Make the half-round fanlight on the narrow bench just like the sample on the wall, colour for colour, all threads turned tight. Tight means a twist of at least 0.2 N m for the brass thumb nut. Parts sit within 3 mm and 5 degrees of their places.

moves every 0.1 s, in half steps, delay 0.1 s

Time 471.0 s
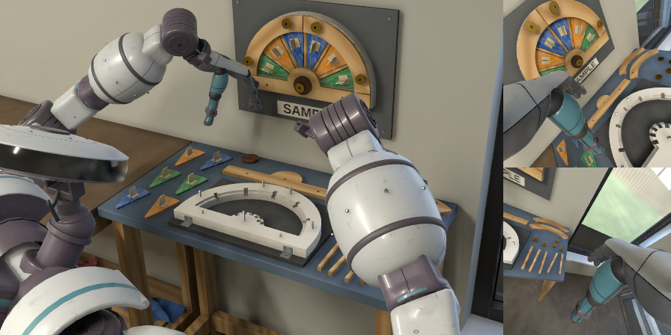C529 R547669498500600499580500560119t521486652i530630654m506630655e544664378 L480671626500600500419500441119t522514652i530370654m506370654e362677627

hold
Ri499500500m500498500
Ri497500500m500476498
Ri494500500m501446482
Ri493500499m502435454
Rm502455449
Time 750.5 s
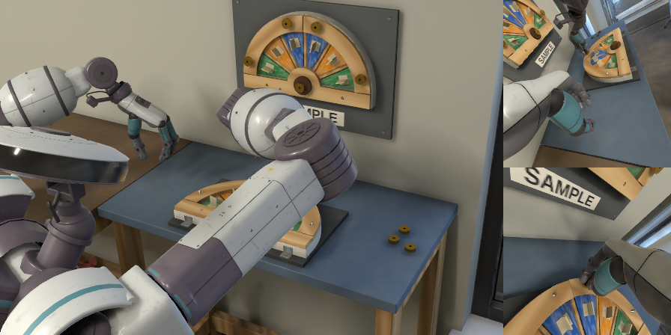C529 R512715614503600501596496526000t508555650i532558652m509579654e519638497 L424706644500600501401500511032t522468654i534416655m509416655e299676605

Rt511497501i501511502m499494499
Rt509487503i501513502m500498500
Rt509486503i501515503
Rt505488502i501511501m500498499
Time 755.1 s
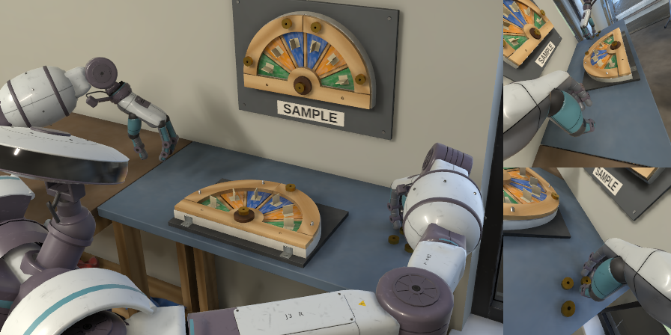C529 R578729576500600501477499597019t521538654i534577655m509578655e550680445 L424706644500600501401500511032t522468654i534416655m509416655e299676605

Rt500506498i499498499m500498499
Rt501510497i499496499m500497498
Rt501514496i499494498m500496497
hold
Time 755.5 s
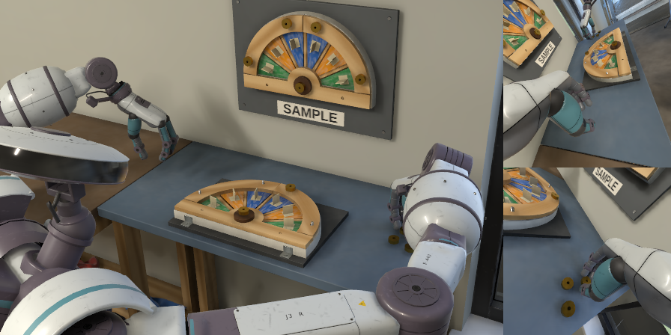C529 R578729576500600501477499597017t521539653i533576655m509577655e550680445 L424706644500600501401500511032t522468654i534416655m509416655e299676605

Ri499494498
Rt501512497
hold
R500498502
R500480502
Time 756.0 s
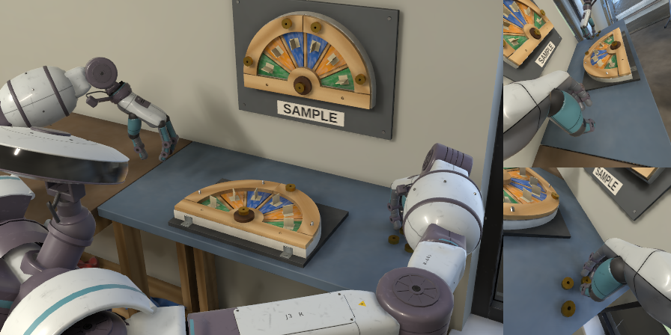C529 R578729576500600501477499597017t521539653i534576654m509577654e550680445 L424706644500600501401500511032t522468654i534416655m509416655e299676605

R494456506500498502500
R475432514500492500500e497464516
R450426528500482500500e492462527
R423440542500472500500e489472545
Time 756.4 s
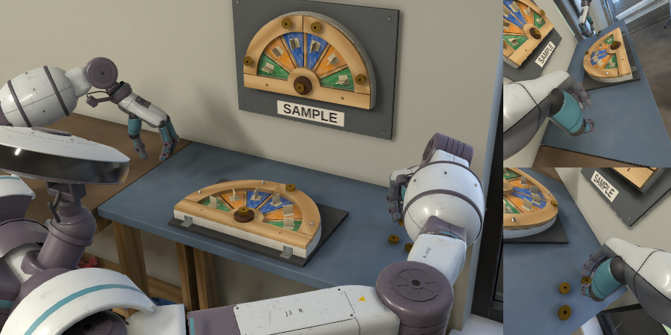C529 R576721578500600501475499597017t521540653i534576654m509577654e550677446 L424706644500600501401500511032t522468654i534416655m509416655e299676605

R406468553500466500500e486490559
R402486557500464500500e483498569
R399490559500462500500e477500572
R398490557500462502500e473502574
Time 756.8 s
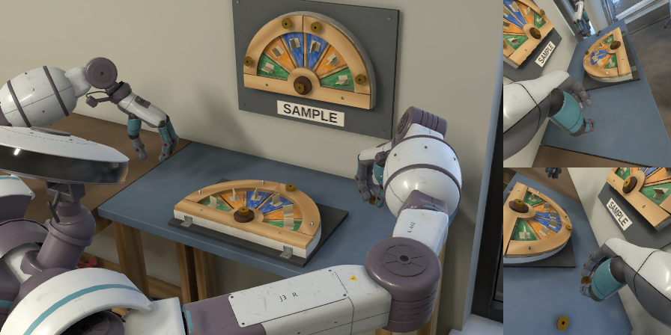C529 R559713588500600501454499589017t521540653i534576654m509577654e547673457 L424707644500600501401500511032t522468654i534416655m509416655e299676605

R396490557498462502500e468498582
R398494557498464500500e464502580
R399492559500464500500e460498583
R399492559500462500500e452498585
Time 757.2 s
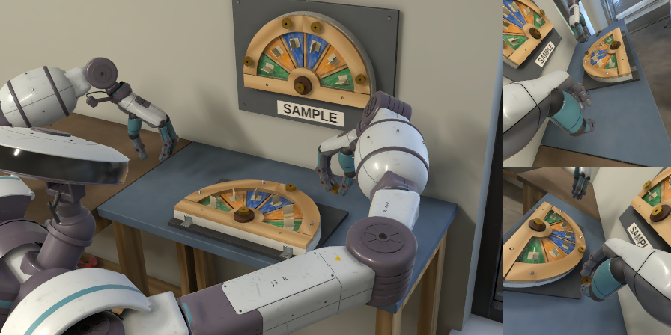C529 R538711599499600501432499573017t521540653i534576654m509577654e541673473 L424706644500600501401500511032t522468654i534416655m509416655e299676605

R400492557500462500500e447494590
R398492557500464500500e443490590
R402492557500464500500e435490590
R406494553500466500500e432488585
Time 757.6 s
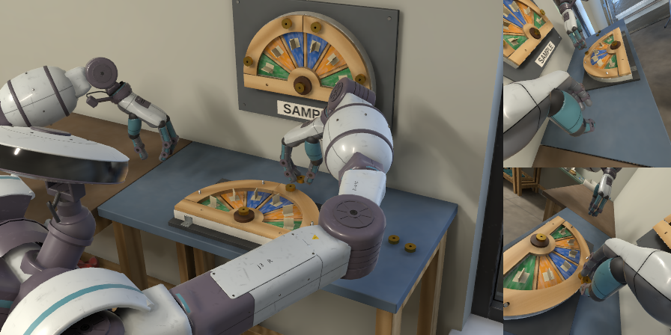C529 R517709611499600501415499553017t521540653i534576654m509577654e531672491 L424706644500600501401500511032t522468654i534416655m509416655e299676605

R416500548498470500500e430478575
R431512537498476500500e441482560
R450520528500482500500
R473526516500490500500
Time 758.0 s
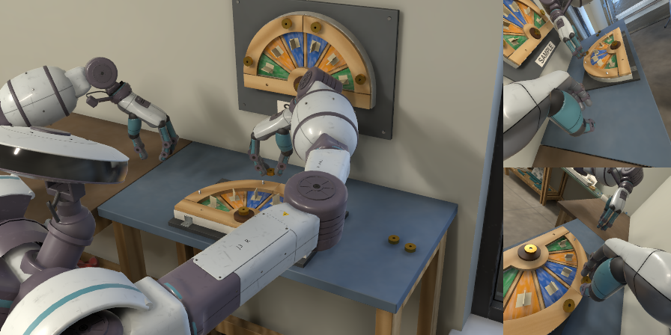C529 R500709621499600499406499533017t521540653i534576654m509577654e517669507 L424706644500600501401500511032t522468654i534416655m509416655e299676605

R489524507
R498514500
R500504500502500500500
hold
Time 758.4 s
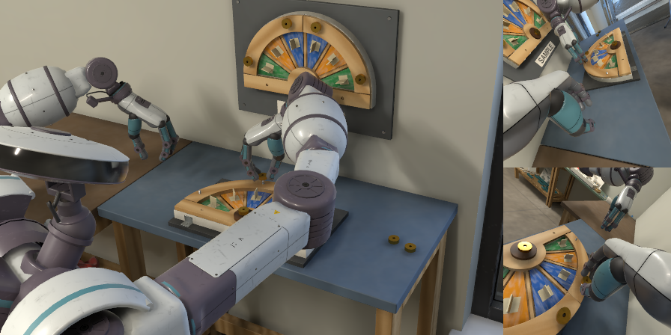C529 R496714623499600499404499529017t521540653i534576654m509577654e514671510 L424706644500600501401500511032t522468654i534416655m509416655e299676605

hold
hold
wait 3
R502500498
hold
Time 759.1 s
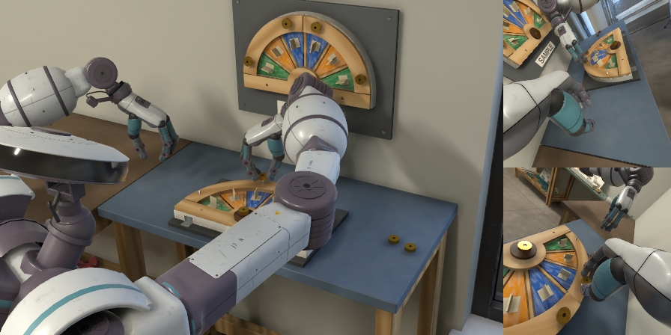C529 R496714623499600500404499528017t521540653i534576654m509577654e514671510 L424706644500600501401500511032t522468654i534416655m509416655e299676605

hold
hold
hold
R498502504
R498506506498500500500
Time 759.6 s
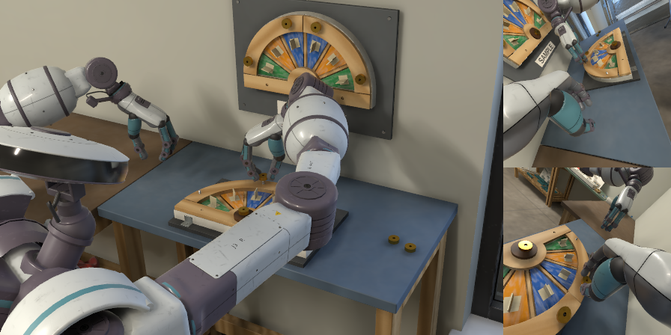C529 R496714623499600500404499528017t521540653i534576654m509577654e515671510 L424706644500600501401500511032t522468654i534416655m509416655e299676605

R498506506
R500504502
R500504500
R500508500
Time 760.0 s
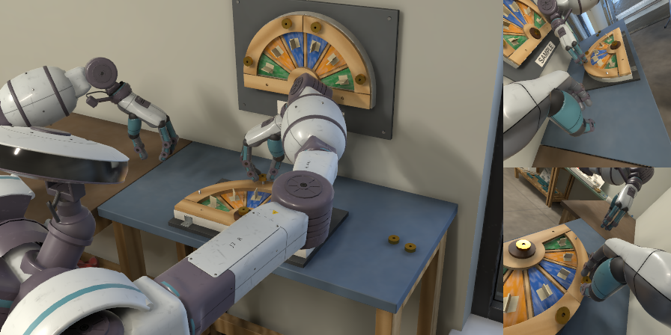C529 R496715624499600499404499528017t521540653i534576654m509577654e513671511 L424706644500600501401500511032t522468654i534416655m509416655e299676605

R500510500
R500510502
R500508502
R500500500
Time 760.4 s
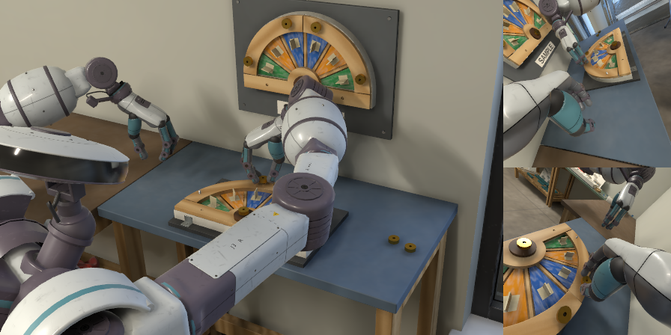C529 R496716624499600499404499528017t521539653i534576654m509577654e513672511 L424706644500600501401500511032t522468654i534416655m509416655e299676605

hold
hold
hold
hold
hold
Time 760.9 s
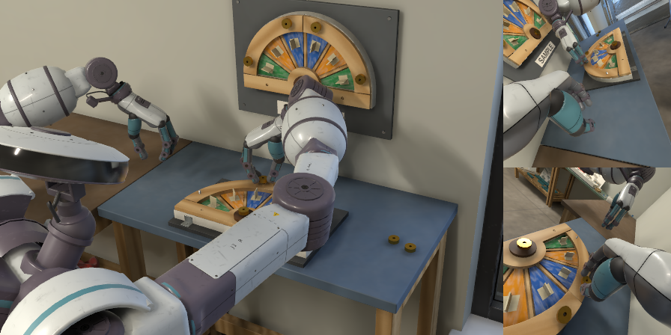C529 R496716623499600499404499528017t521539653i534576654m509577654e513672511 L424706644500600501401500511032t522468654i534416655m509416655e299676605

hold
R500500502
hold
R498500502
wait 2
R500504502
R500506502
R500508500
hold
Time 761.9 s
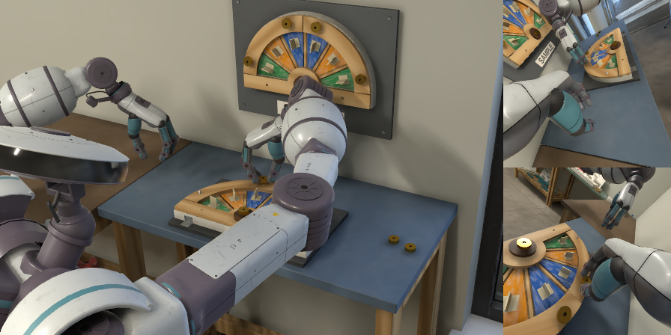C529 R496716624499600499404499528017t521539653i534576654m509577654e513672511 L424706644500600501401500511032t522468654i534416655m509416655e299676605

R500510502
R500502502
hold
hold
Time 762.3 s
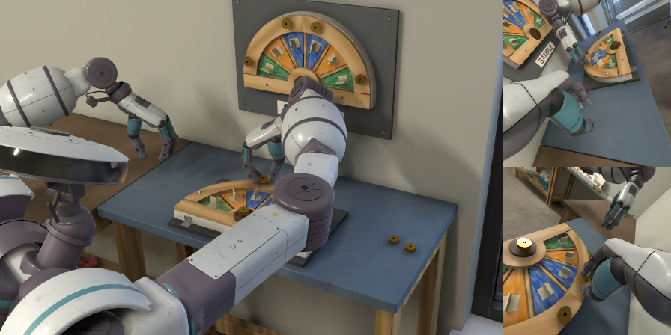C529 R496716623499600499404499528017t521539653i534576654m509577654e513673511 L424706644500600501401500511032t522468654i534416655m509416655e299676605

hold
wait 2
R500504502500518500500
R500504500500538500500
R500506500502552500500
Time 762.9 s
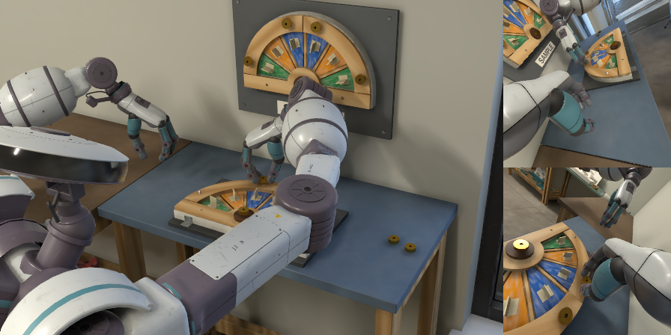C529 R496716624499600499407499536017t521539653i534576654m509576654e515673510 L424706644500600501401500511032t522468654i534416655m509416655e299676605

R500506500502556500500e559494436
R500506500502556500500
R498506500502552500500t501509498i500495499m499497499
R500506500502534502500t500503500i500498500m500499500
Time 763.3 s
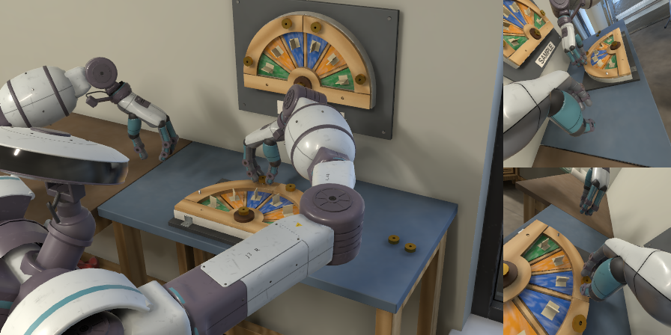C529 R496717623500600500427500568017t521539653i534575654m509576653e525671498 L424706644500600501401500511032t522468654i534416655m509416655e299676605

Rt501500500i500501500m500501500
Rt501500500
R500506502500502500500t501500500i500502500m500501500
Rt500500499m500501500
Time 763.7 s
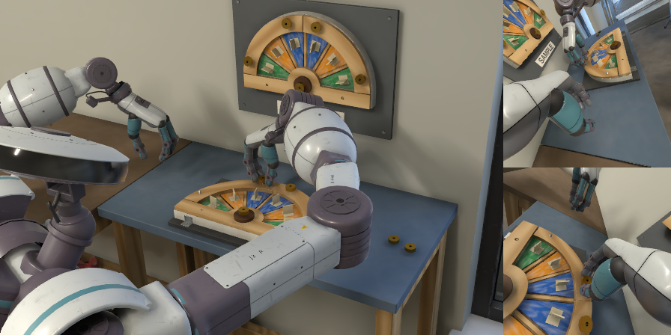C529 R496717624499600501434499576020t521537654i534577654m509577654e529670494 L424706644500600501401500511032t522468654i534416655m509416655e299676605

Rt500498500i500503500m500502500
Rt500498500
Rt500498500
Rt500498500
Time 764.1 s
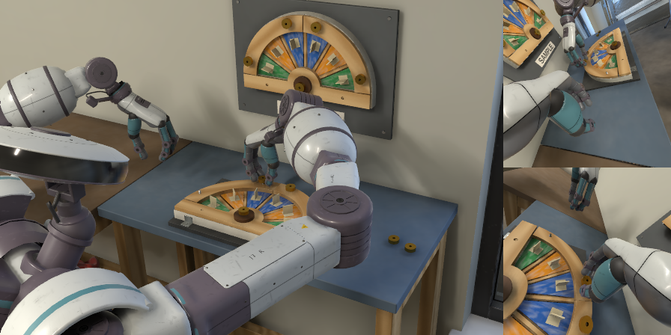C529 R496717624499600501435499576023t521536653i534580654m509579654e529670494 L424706644500600501401500511032t522468654i534416655m509416655e299676605

R498502500
R488500497t501498500m500499500
R478500494502500500500t501498500
R472498494e504490494
R478498492
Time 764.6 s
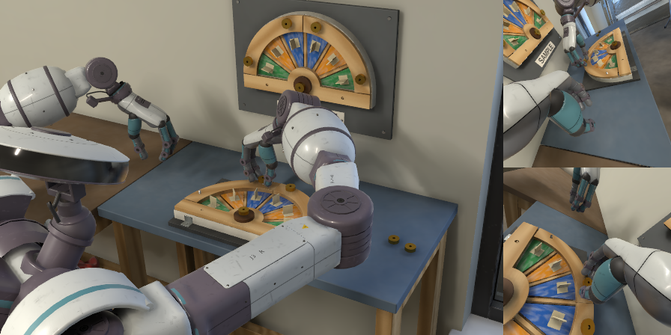C529 R494717623499600501435499576026t521533653i534580654m509579654e529670493 L424706644500600501401500511032t522468654i534416655m509416655e299676605

R498498478t501502500
R521502465500500500500m500501500
R539500483t500501500
R545502511m500499500
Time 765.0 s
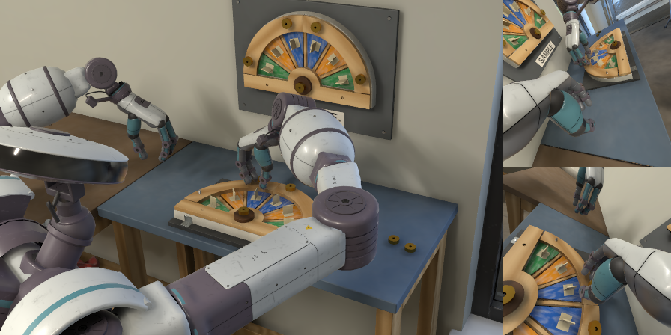C529 R492717619500600502435499576026t522535653i534580654m509581654e532669489 L424706645500600501401500511032t522468654i534416655m509416655e299676605

R550504534m499492498e480502531
R545504541m499488497
R517502543i498496499m499490497
R485502539i497492498m500499499
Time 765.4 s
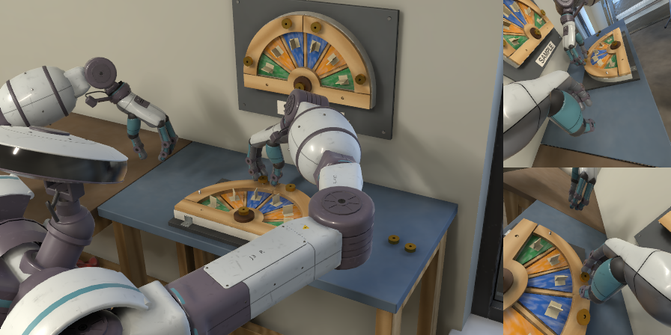C529 R500717624499600501434498575029t522535653i536587656m509580654e529670494 L424706645500600501401500511032t522468654i534416655m509416655e299676604

R461500515i498494498m500502500
R455498489i500499500m500503501e509488487
R458498467t500501500i501501501
R461498461t505504500
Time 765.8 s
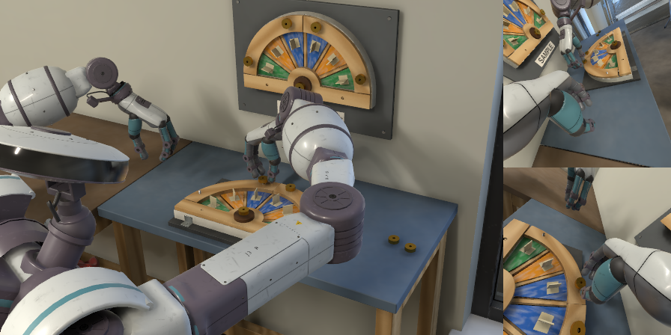C529 R496717627500600501435499576027t516532653i533579654m509580654e526670497 L424707645500600501401500511032t522468654i534416655m509416655e299676605

R485500457t508509499
R515500459t505508499
R539502483t501502500e513502481
R547502513t499499500e493502510
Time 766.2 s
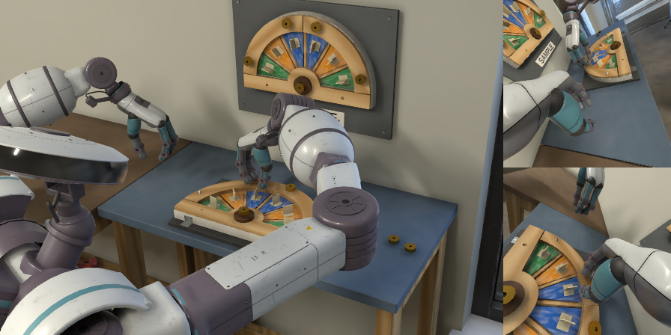C529 R492717619500600502435499576024t523536653i534580655m509581654e532669489 L424706644500600501401500511032t522468654i534416655m509416655e299676604

R550502534e480504531
R545504539m499490497e475506534
R517502543m500492498e469500542
R487502539i498492498m500499500e469498542
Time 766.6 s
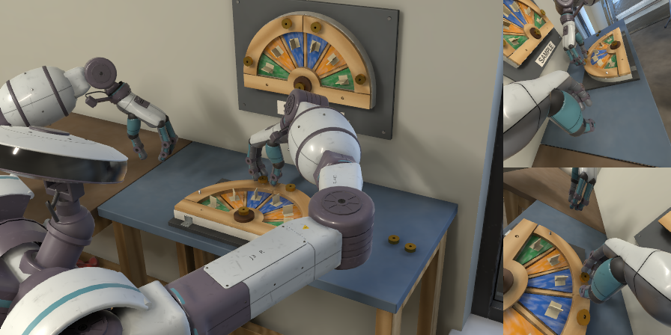C529 R499716624499600501434498575028t522535653i535587656m509581654e529670494 L424706644500600501401500511032t522468654i534416655m509416655e299676604

R461500515i498494498e487494519
R455498489i500499500m500502501e509492489
R458498467i500501500e524492470
R461500459e527494466
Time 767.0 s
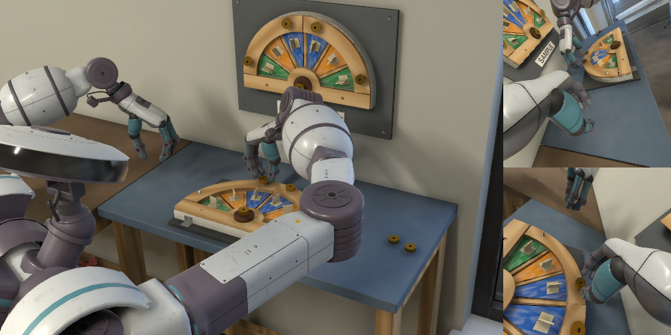C529 R496717627500600501435499576027t516532653i533579654m509580654e526669497 L424707645500600501401500511032t522468654i534416655m509416655e299676605

R483500457t508508500i500501500
R515500461t505508500
R541500485t501502500
R547502511t499500500
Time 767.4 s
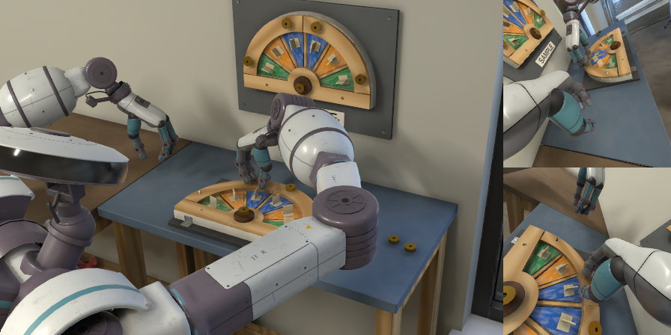C529 R492717619500600502435499576024t523536653i533581654m509581655e532669490 L424706644500600501401500511032t522468654i534416655m509416655e299676605

R550504532t498498500m499494498e482504525
R543504539t499499500m499490497e476500532
R517502543m499492497e469496540
R487502541i498492499m500499500
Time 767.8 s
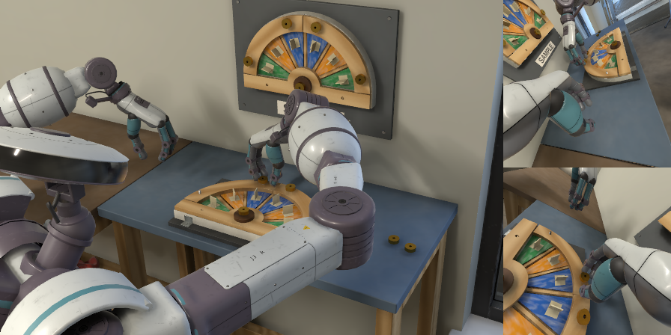C529 R500717624499600502435498576029t522535653i535588656m509581655e529670493 L424706644500600501401500511032t522468654i534416655m509416655e299676605

R461500517i499494499
R455500489i500499500m500502501
R458498467m500501500
R459500463e522490470
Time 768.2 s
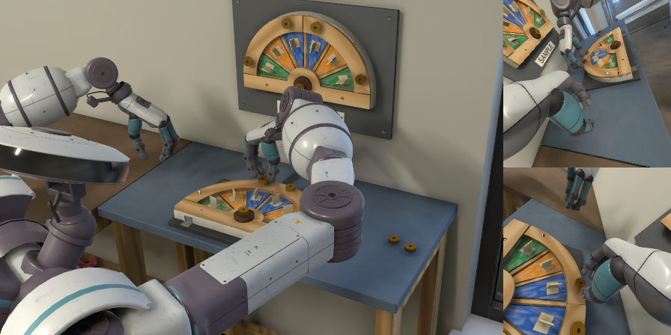C529 R496717628500600501435499576027t516532653i533579654m509580654e526670497 L424707645500600501401500511032t522468654i534416655m509416655e299676605

R468500476t509508499
Rt506509499
R498502500t501503500
Rt499500500
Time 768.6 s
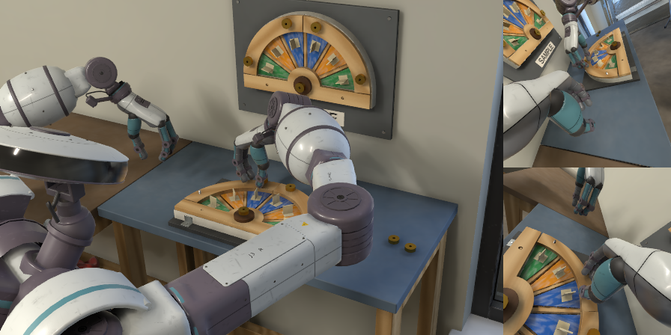C529 R489717622500600502435499576024t523536653i533580655m509581654e529668493 L424706644500600501401500511032t522468654i534416655m509416655e299676604

Rt498498500
hold
R507500490
R522500472
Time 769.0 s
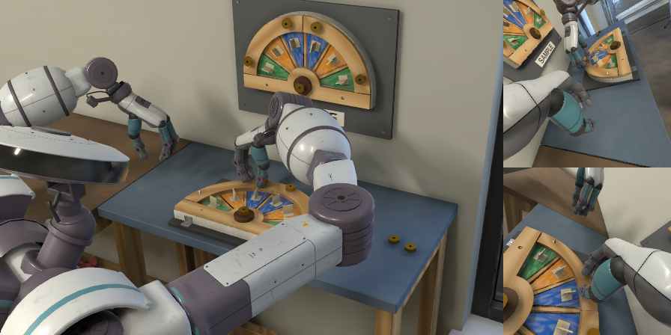C529 R490717622500600502435499576025t522535653i533580655m509581654e529668493 L424706644500600501401500511032t522468654i534416655m509416655e299676605

R538500473
R544500497
R546502523
R549504538m499490497e478500532
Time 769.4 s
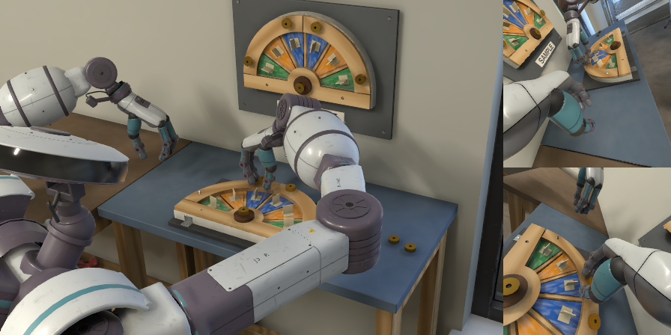C529 R495716619499600502435498576030t522535653i533580655m510590657e532670489 L424706644500600501401500511032t522468654i534416655m509416655e299676604

R531502542m499488497
R501502544m500496499
R472500530i498492498m500501500
R456498503
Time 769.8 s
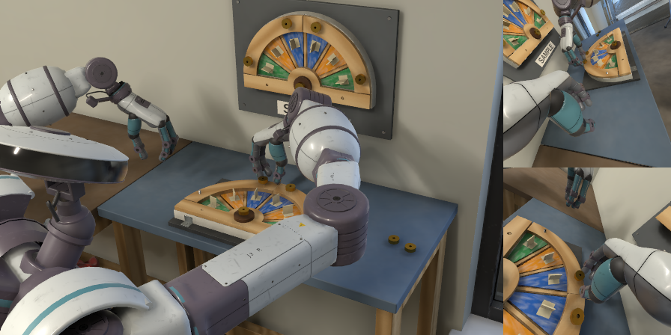C529 R500717627499600501435498576025t521535653i534582655m509578654e526670497 L424706644500600501401500511032t522468654i534416655m509416655e299676605

R456498477i501500500m500502501e518488477
R457500463t503502500i501501501e524488470
R469500458t507506500e527492464
R499500456t507509499e529498460
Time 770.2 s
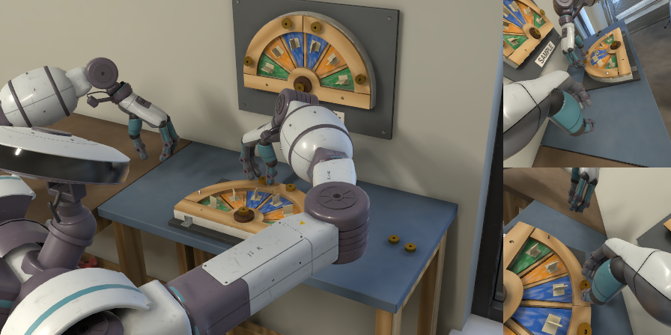C529 R493717624500600501435499576032t516528654i534580655m509581655e528669494 L425707644500600501401500511032t522468654i534416655m509416655e300676605

R530500470t503504500
R544500499t500501500
R548502524t499499500
R549504538m499491497
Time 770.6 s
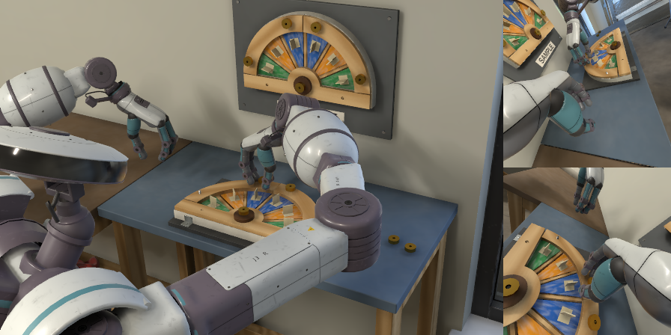C529 R495716619500600502435498576028t523536653i534580655m510589657e532669489 L424706644500600501401500511032t522468654i534416655m509416655e299676604

R531502542t499499500m499489497
R501502544i498493498m500496499e467494544
R472502528i498492498m500501500
R456500501i499498499
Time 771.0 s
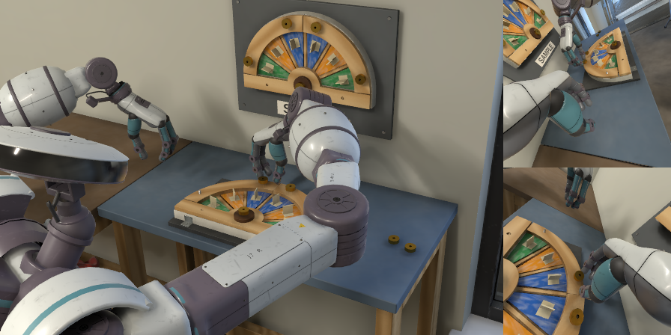C529 R500717627499600501435498576025t522535653i534582655m509578654e526671497 L424706644500600501401500511032t522468654i534416655m509416655e299676605

R456498477
R457500463i500501500
R471500458t507507499e527492464
R499500456t507510499e529492460
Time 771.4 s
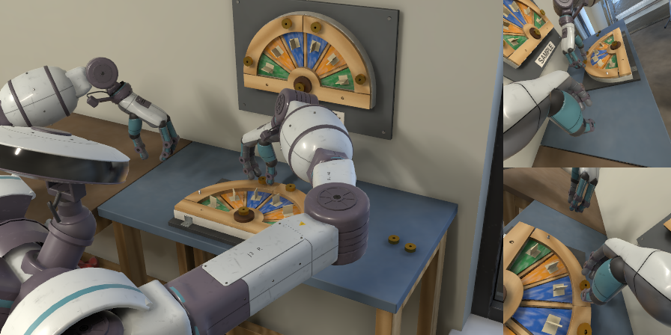C529 R493717624500600501435499576032t516528654i533580654m509581654e528669494 L425706644500600501401500511032t522468654i534416655m509416655e299676605

R530500470t503504499
R544502497t500500501
R548502524t499499500
R551504538m499491498
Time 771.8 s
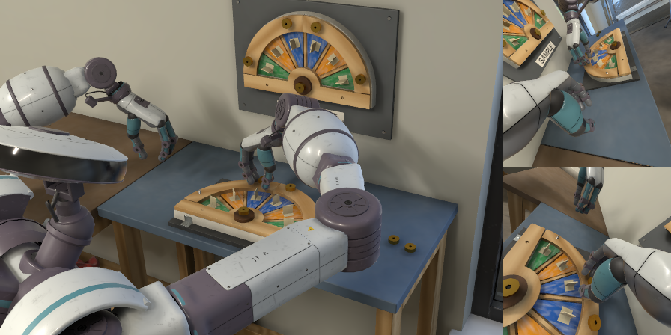C529 R495716619500600502435498576028t523536653i533580654m510588656e532669489 L424706644500600501401500511032t522468654i534416655m509416655e299676604

R531502542i500499500m499489497
R501502544m500496499e467494544
R472502528i499492499m500501500e478488528
R456500501i499497500
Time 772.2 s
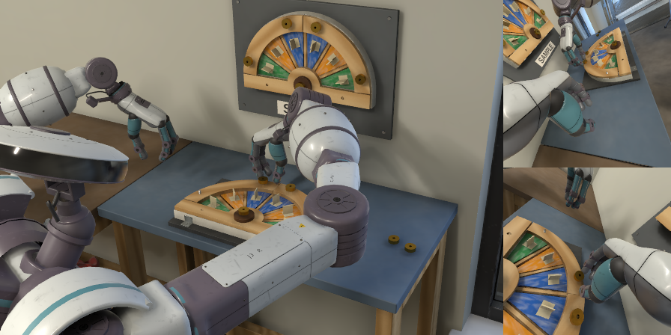C529 R500717627499600501435498576024t522536653i534582655m509579654e526671497 L424706644500600501401500511032t522468654i534416655m509416655e299676605

R456498477i499500500
R457498463i500501500
R471500458t507506500
R499500456t507509499e529496460
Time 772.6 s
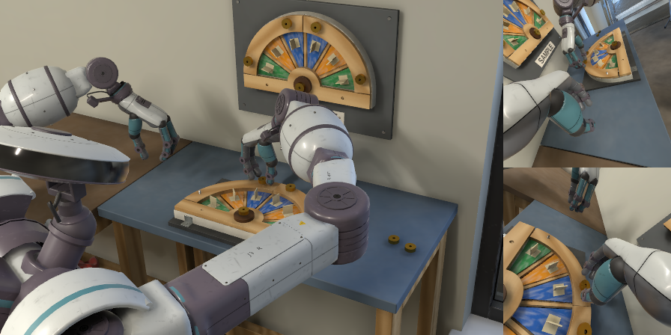C529 R493717624500600501435499576032t517528654i533580655m509581654e528669494 L425706644500600501401500511032t522468654i534416655m509416655e299676605

R530500470t502504500e522498468
R544500499t500501500e505504492
R548504524t499499500e486510523
R549504538m499491498e478508532
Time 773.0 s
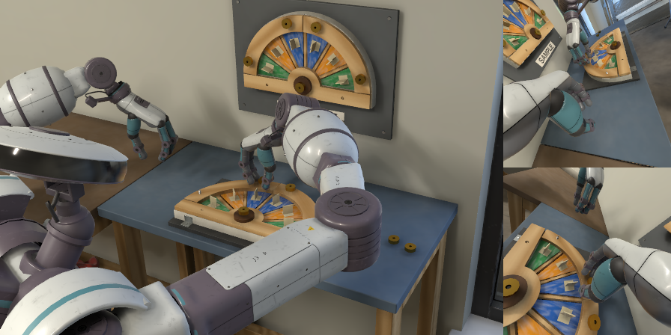C529 R495716619500600502435498576028t523536653i533580655m510588656e532669489 L424706644500600501401500511032t522468654i534416655m509416655e299676604

R540504531t499499500m500490498e480504529
R527504516m500496499
Ri498491498m500501500
Ri499490498
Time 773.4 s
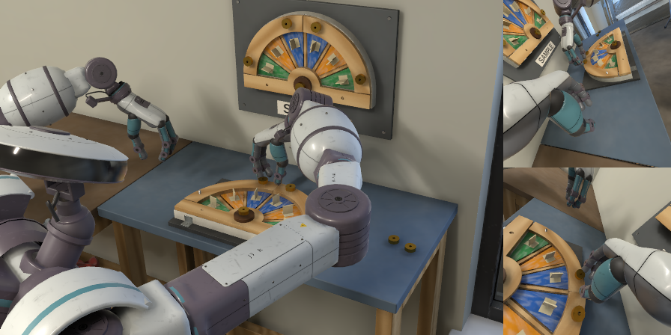C529 R502717625499600501435498576028t522535653i534587656m509579654e528670494 L424706645500600501401500511032t522468654i534416655m509416655e299676605

Ri499489498
Ri499488497
Ri499487497
R494500506i499487497
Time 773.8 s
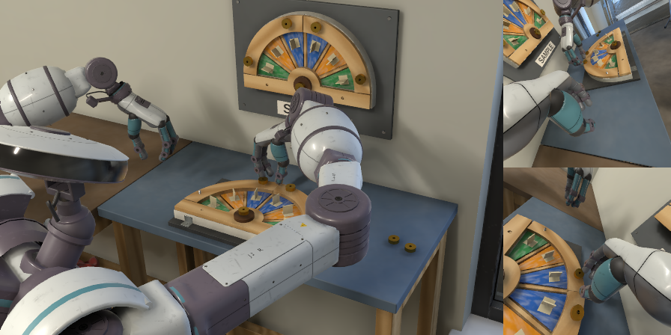C529 R502717625500600502435499576028t521535653i534586655m509581654e528670494 L424707645500600501401500511032t522468654i534416655m509416655e299676605

R478498522i499487497
R462498521i499488497
R456498501
R456500477i501504501e515490481
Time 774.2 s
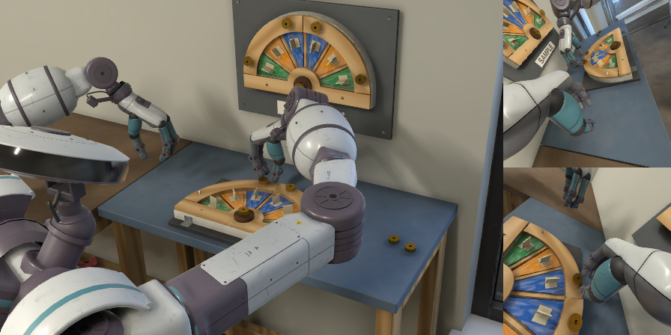C529 R498717628499600501435499576022t521535653i533573653m509581654e525670498 L424706644500600501401500511032t522468654i534416655m509416655e299676605

R459500463i501508502e524488468
R471500458t508506500i501508502
R499500456t507509499
R530500470t502504499
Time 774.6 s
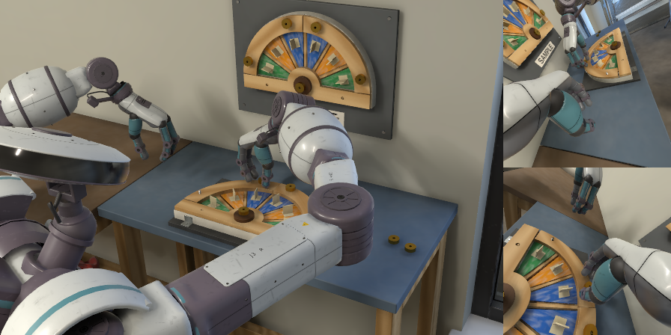C529 R491717622500600502435499576027t520532654i534579654m509581654e530668492 L425706644500600501401500511032t522468654i534416655m509416655e299676605

R544500499t499501500
R548502526t499499500e487504519
R549506538t499499500m499491498e478502530
R531506540m499490498
